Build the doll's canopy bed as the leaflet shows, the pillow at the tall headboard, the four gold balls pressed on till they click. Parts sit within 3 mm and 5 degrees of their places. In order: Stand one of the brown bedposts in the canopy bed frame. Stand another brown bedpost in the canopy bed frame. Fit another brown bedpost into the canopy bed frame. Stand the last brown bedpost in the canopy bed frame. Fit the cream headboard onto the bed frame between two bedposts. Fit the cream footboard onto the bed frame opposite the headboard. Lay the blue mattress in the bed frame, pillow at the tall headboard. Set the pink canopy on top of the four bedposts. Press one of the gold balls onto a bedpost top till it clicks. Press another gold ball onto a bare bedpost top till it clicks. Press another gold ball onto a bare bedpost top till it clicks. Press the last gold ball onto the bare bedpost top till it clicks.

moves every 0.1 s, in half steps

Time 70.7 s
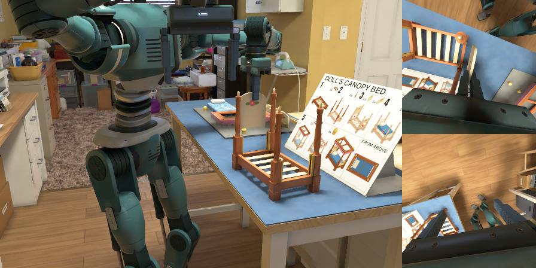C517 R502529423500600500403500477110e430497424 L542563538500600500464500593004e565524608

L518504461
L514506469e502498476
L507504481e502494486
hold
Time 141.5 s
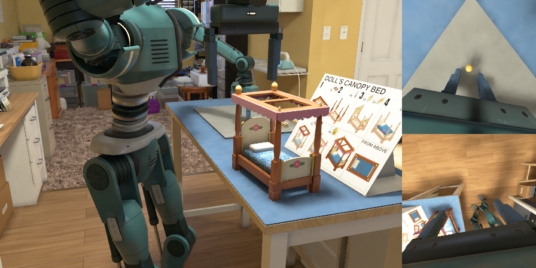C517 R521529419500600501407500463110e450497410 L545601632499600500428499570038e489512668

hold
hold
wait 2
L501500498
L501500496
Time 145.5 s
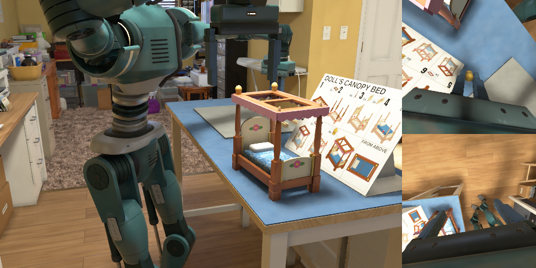C517 R521529419500600500407500463110e450497410 L566568565499600501434499575018e543513639

L529452404
L529450404498504499500
L531450405
L531450407e535472408
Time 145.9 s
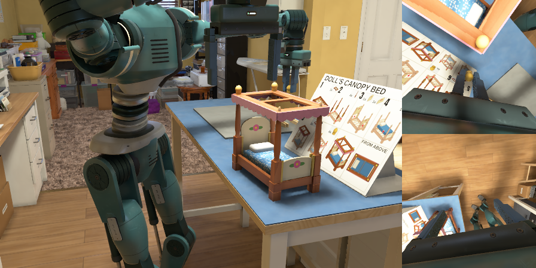C517 R521529419500600500407500463110e450497410 L572557544499600500435499576018e554509619

L531450407500502500500e527468404
L531450405501504498500e520468400
L529454404
L526456403499504498500
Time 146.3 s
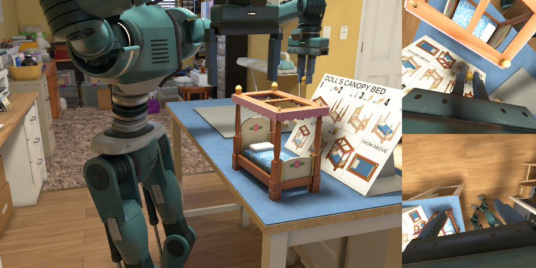C517 R521529419500600501407500463110e450497410 L578547524499600501437499578018e558503598

L519468397
L510484393500504500500
L502500391
L494512389501502498500e472496387
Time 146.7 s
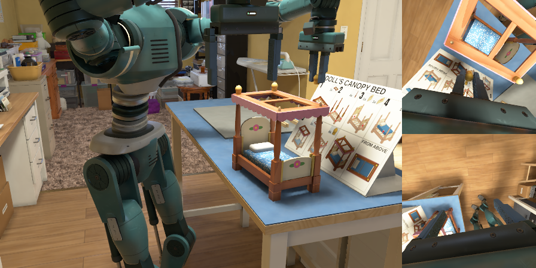C517 R521529419500600500407500463110e450497410 L579544501498600501439498579018e556501574

L492516390499502498500
L492514399499504498500
L494512436
L500506477
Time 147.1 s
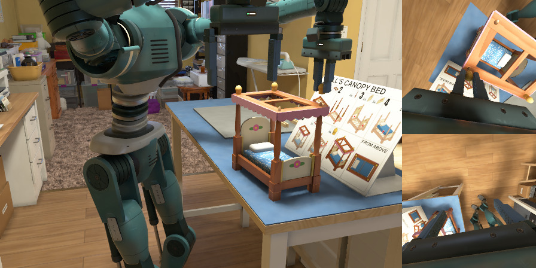C517 R521530419500600501407500463110e450497410 L577546484499600501440498580018e548501552

hold
hold
hold
hold
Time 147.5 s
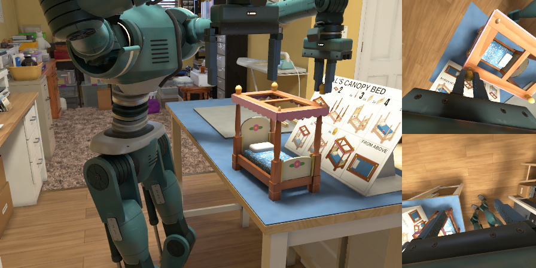C517 R521529419500600501407500463110e450497410 L578547484499600501440499580018e548502552

hold
L498502501
hold
L500500500
hold
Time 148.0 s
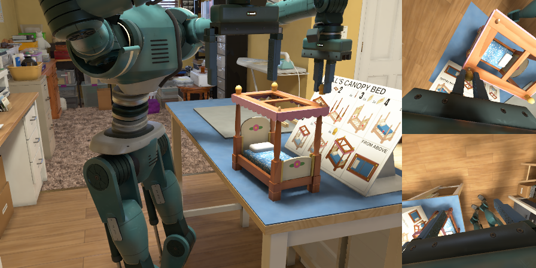C517 R521529419500600501407500463110e450497410 L577547484499600501440499580018e548502552

hold
L498510499
L498522499
L500526500
L500522500
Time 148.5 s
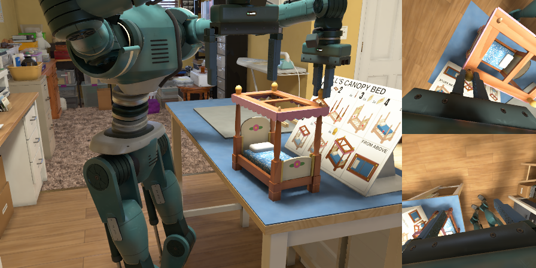C517 R521529419500600501407500463110e450497410 L577550484499600501440499580018e548504553

L500520500
L500518500
L500512500
hold
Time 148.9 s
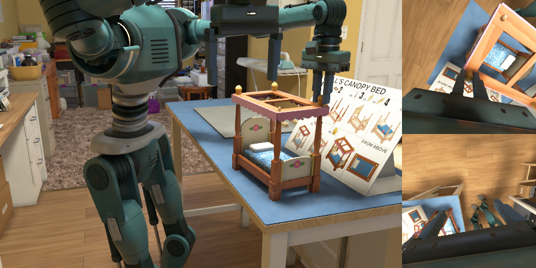C517 R521529419500600501407500463110e450497410 L577554484499600501440499580018e549505553

hold
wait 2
L500508500
L500516500
L500522500
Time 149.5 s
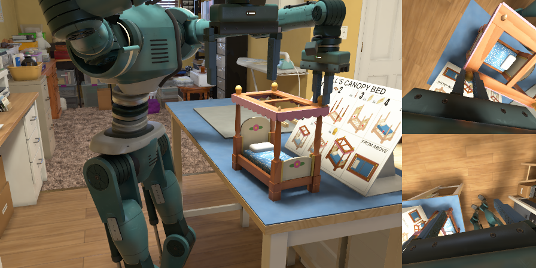C517 R521529419500600500407500463110e450497410 L577554484500600500440500580018e549506553

L500530500
hold
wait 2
L500514500
L500506500
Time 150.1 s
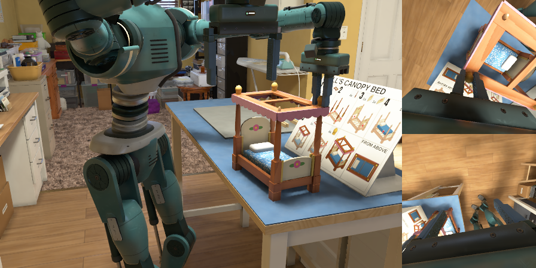C517 R521529419500600501407500463110e450497410 L577555484500600500440500580018e549506553

L500498500
L500492500
hold
L499494502
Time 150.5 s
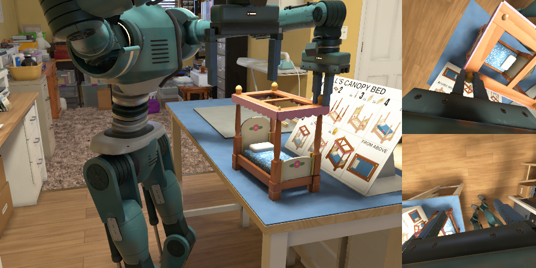C517 R521529419500600501407500463110e450497410 L577554484499600501440499580018e549506553

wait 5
L499498502
hold
hold
hold
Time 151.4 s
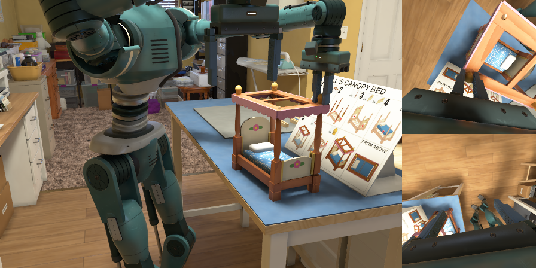C517 R521529419500600501407500463110e450497410 L577554484499600500440499580018e549506554

L500504500
L500508500500500500514
hold
hold
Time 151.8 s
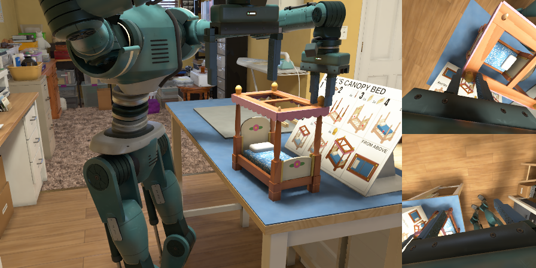C517 R521529419500600501407500463110e450497410 L577555484499600500440499580032e549506554

hold
L500494500
L499466502e496476499
L497438510500498500500
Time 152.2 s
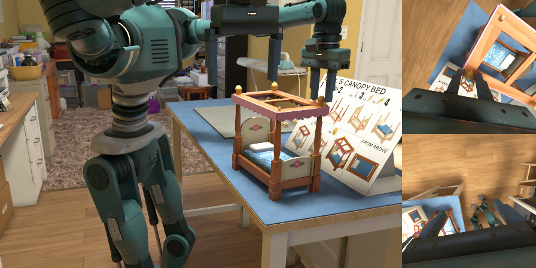C517 R521529419500600501407500463110e450497410 L577550485499600500440499580032e549505554

L489444543500486500500
L479470579500474500506
L476488599500466500500
L472494604499466502500e529494617
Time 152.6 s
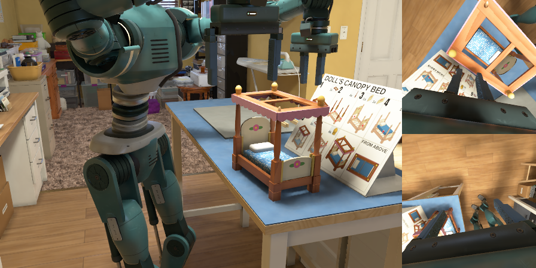C517 R521529419500600501407500463110e450497410 L573544501500600500426500567032e555500570

L471496602501466502500e516490612
L473494602501466502500
L473494602501466502500
L471496604499466502500
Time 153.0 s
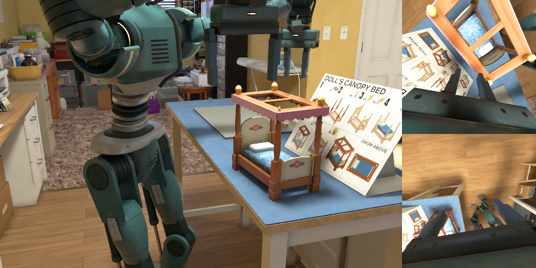C517 R521529419500600501407500463110e450497410 L568542523499600500412499547038e558499594

L469502603500464500500
L465508600502464501500
L457522592501464502500e476508593
L449536584501464502500
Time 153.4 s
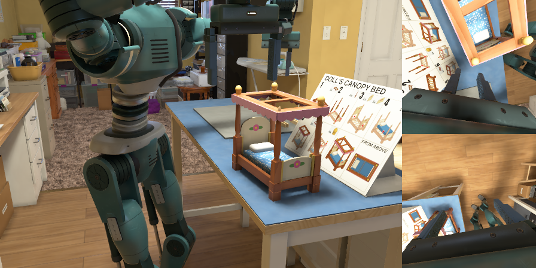C517 R521529419500600501407500463110e450497410 L560545543500600500403500523038e554501615

L444548578501466502500
L441554573499466502500
L442556570500466500500
L442556570502466501500
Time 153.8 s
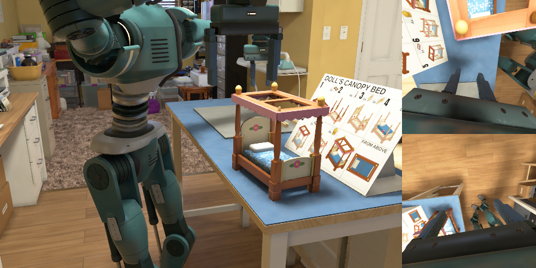C517 R521529419500600501407500463110e450497410 L548557559500600500400500498038e547506632

L440554569501466502500
L444550564499468502500
L465532540500480500500
hold
